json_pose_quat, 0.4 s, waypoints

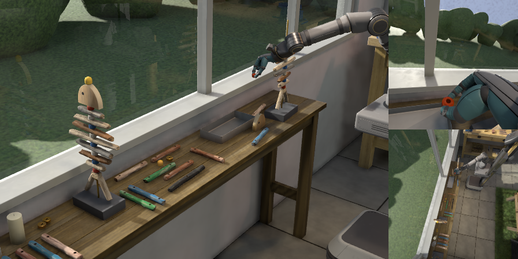R 546 366 246, 29 45 -84, 84 -55 0, 8, tips 13 24 104, 13 52 105, 6 38 53. Base. Camera -600 2101 957, 59 -69 -42, -76 -65 0
{"arm": {"position": [0.546, 0.366, 0.246], "rotation": [0.132, -0.845, -0.456, -0.245], "gripper": 0.008, "thumb": [0.013, 0.024, 0.104], "index": [0.013, 0.052, 0.105], "middle": [0.006, 0.038, 0.053]}, "base": [0.000, 0.000, 0.000]}

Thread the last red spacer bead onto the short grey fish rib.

{"arm": {"position": [0.554, 0.299, 0.337], "rotation": [0.144, -0.821, -0.500, -0.235], "gripper": 0.000, "thumb": [0.014, 0.036, 0.101], "index": [0.014, 0.040, 0.101], "middle": [0.006, 0.037, 0.053]}}
